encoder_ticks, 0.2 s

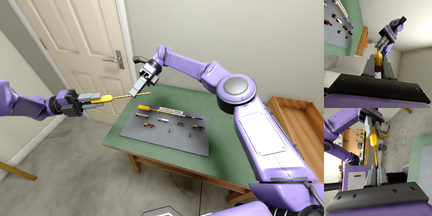R joints 105 10 63 44 141 122 -76, 537 13 300, -59 71 -39, 55 0 -83, 6. L joints 134 -2 -18 93 144 -138 -171, 533 144 297, 1 -100 0, 10 0 100, 22. Torso joints 772. Base. Head -12 47. Camera 129 -16 638, 67 -14 -73, -21 -98 0
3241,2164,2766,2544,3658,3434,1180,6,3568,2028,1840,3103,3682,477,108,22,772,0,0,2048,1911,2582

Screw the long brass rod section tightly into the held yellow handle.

3239,2163,2766,2542,3658,3436,1180,0,3565,2028,1842,3103,3691,469,81,0,772,0,0,2048,1911,2582
